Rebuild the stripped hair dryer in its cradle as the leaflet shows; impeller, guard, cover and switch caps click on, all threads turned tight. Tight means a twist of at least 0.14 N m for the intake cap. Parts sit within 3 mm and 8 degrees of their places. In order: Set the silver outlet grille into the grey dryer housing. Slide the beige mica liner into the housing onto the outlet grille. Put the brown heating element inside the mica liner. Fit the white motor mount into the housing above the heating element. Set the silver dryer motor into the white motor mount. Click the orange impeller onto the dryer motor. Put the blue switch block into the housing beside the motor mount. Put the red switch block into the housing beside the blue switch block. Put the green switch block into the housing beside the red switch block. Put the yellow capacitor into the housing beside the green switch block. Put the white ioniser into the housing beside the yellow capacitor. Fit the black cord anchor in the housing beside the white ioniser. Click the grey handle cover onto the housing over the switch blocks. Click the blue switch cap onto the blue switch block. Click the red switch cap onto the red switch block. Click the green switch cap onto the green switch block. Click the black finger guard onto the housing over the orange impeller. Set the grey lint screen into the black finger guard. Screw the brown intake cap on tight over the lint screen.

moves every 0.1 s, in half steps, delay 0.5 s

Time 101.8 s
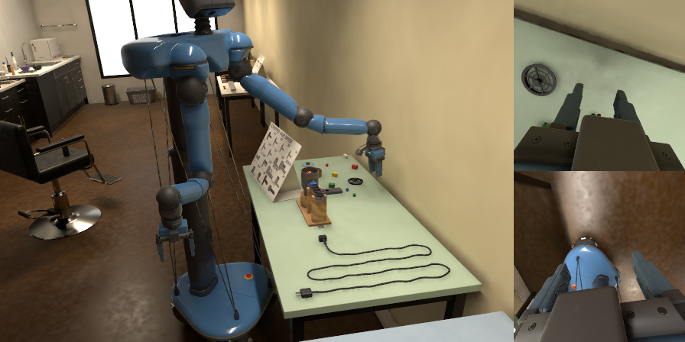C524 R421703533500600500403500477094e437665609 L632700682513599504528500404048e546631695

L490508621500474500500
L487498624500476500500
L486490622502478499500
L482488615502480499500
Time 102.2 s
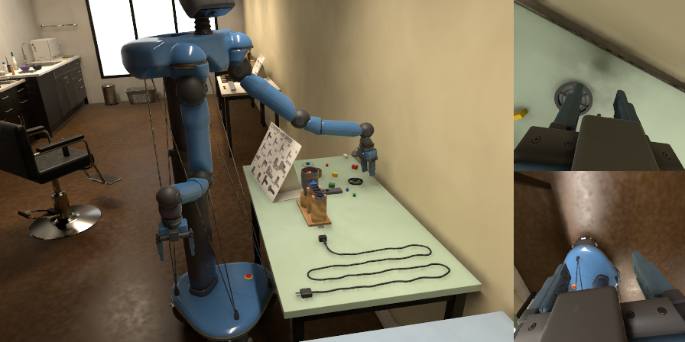C524 R421703533500600500403500477094e437665609 L630710707512599506545500411048e545634707

L482500589501486502500
L487514560501492502500
R500500500 L494512531500496500500
hold
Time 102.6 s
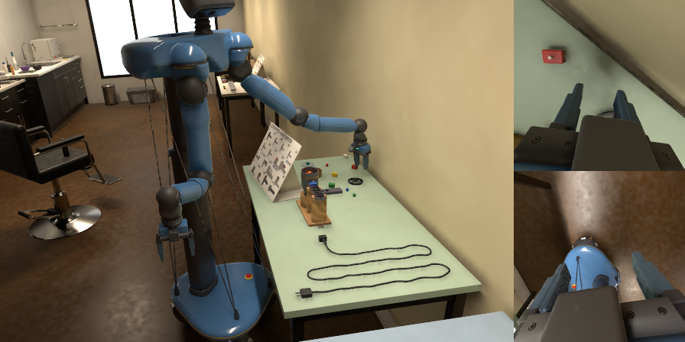C524 R421703533500600500403500477094e437665609 L628710735511599508561499421048e544634719

hold
hold
L499514498502498499500
L497528500
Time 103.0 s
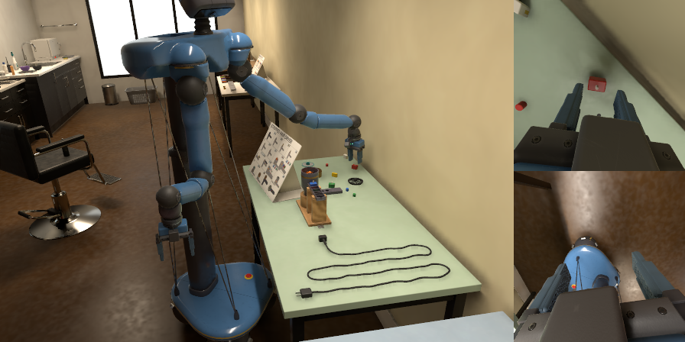C524 R421703533500600500403500477094e437665609 L625712749510599509567500426048e544633725

L500530500
L501524502
L500514500
hold
